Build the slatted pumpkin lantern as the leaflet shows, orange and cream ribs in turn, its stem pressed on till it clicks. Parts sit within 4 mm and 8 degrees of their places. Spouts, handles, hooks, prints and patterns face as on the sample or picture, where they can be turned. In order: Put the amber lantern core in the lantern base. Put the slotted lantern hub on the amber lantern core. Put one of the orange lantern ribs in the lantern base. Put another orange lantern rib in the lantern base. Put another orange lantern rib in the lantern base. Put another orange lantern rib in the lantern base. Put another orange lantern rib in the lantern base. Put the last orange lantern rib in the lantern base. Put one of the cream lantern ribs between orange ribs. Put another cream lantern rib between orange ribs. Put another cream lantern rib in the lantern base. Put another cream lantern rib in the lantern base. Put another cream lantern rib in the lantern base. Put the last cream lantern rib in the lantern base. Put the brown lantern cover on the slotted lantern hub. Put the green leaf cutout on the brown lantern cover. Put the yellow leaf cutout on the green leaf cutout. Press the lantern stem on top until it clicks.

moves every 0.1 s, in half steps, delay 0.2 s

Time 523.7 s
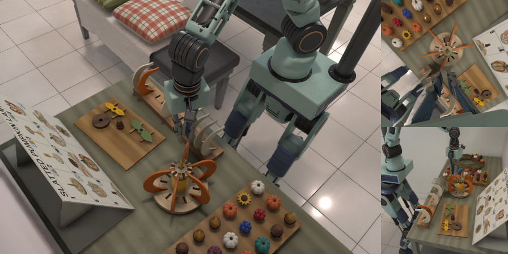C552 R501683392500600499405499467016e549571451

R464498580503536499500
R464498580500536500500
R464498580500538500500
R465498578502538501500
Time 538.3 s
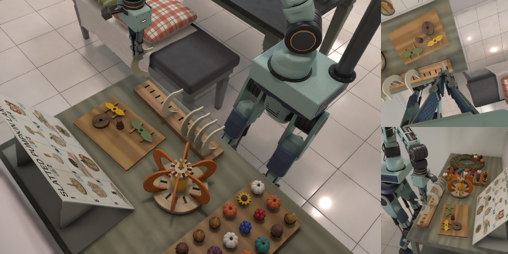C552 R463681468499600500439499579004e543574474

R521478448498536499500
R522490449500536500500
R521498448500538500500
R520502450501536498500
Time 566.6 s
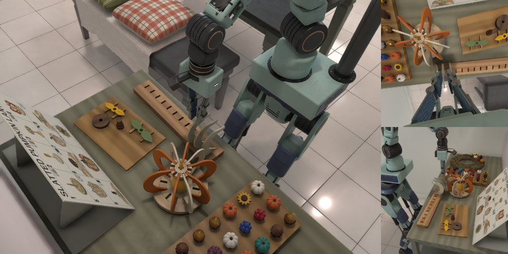C552 R510684408500600499425500567016e566564454

R500532513500508500500
R502522505
R502512501
hold
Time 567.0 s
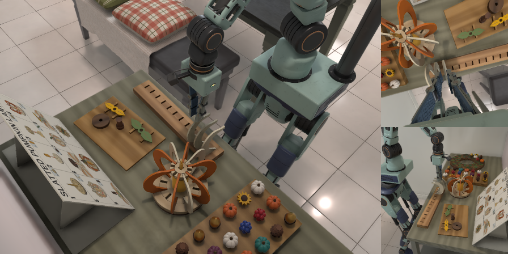C552 R511690414499600499434500575016e566564455

hold
hold
R500514500
R500530500
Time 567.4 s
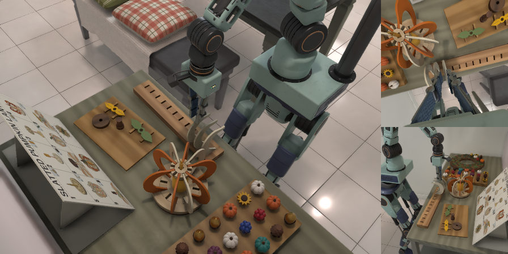C552 R511691414499600499434500575016e565565455

R500538500
R500538500
R500530500
R500518500
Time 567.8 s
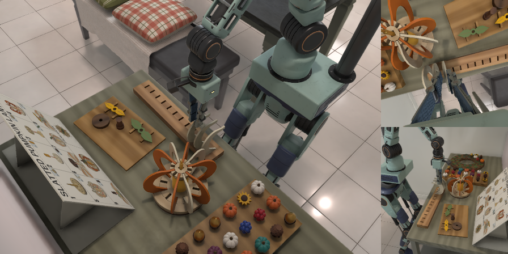C552 R511698414499600499434500575016e562566453

R500508500
hold
hold
R500500500500500500484
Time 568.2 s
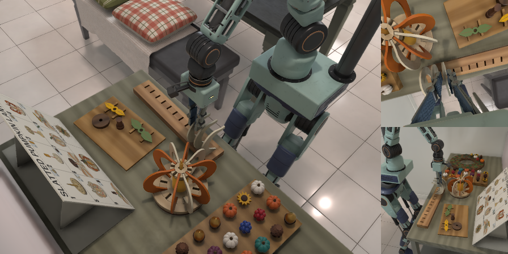C552 R511702414499600499434500575016e559567452

hold
hold
hold
hold
hold
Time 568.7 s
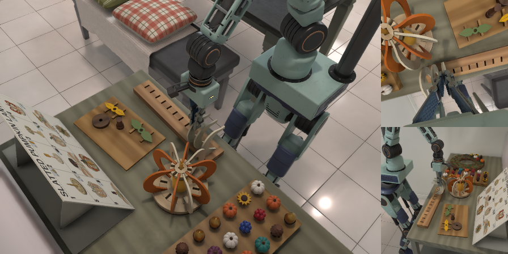C552 R511702414499600499434500575005e559567452

hold
hold
R500476500
R499450497500502500500
R496422494500506500500
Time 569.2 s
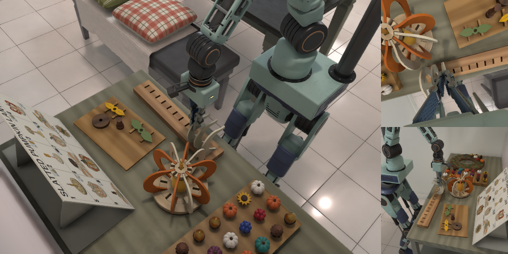C552 R511701414499600499434500575004e559567452

R489406486501510498500
R477408474501518498500
R466418459501528498500
R459436452500534500500
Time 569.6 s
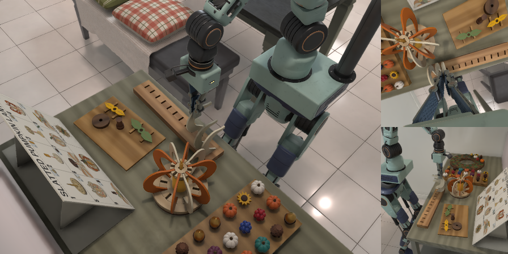C552 R509683412499600499438500579004e567564455

R456456448500536500500
R456470448500538500500e457514479
R456480448500538500500
R456484448500538500500
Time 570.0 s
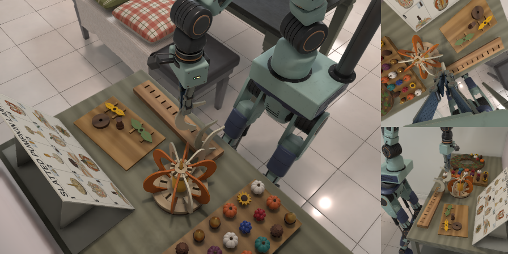C552 R501671401500600500460500592004e565565453

R458486449499536502500
R458486449499536502500
R458490449499536502500
R458498449499536502500
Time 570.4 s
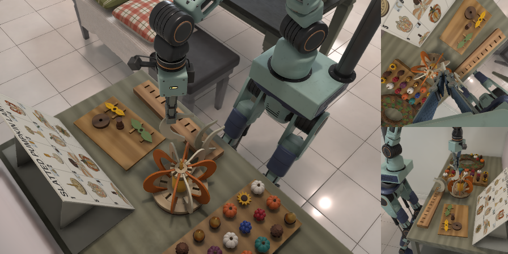C552 R491667390500600500488500599004e555569446

R461508452499534502500
R470522461500526500500
R481540475500518500500
R490564489497510501500
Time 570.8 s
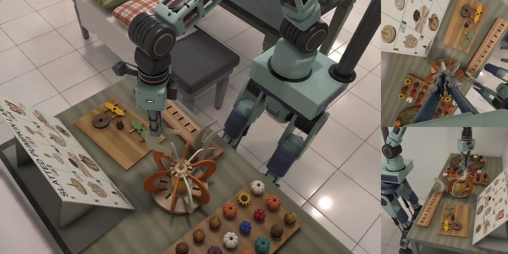C552 R483667379500600500514500599004e547576437

R496582498
R499590502
R500586500
R500564500
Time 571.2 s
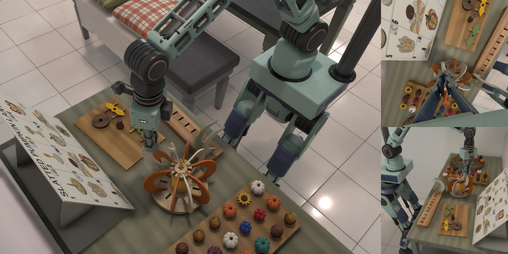C552 R481682377500600500520500598004e542581433

R502540501
R502518501
R501508498
R500504500
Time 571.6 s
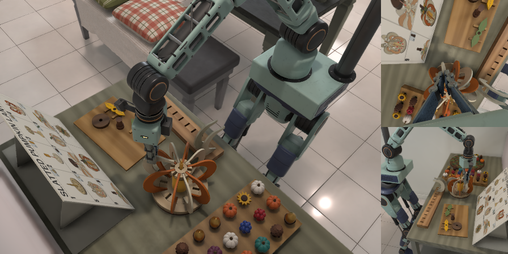C552 R481695377500600500520501598004e539585430

hold
hold
hold
hold
R500508500
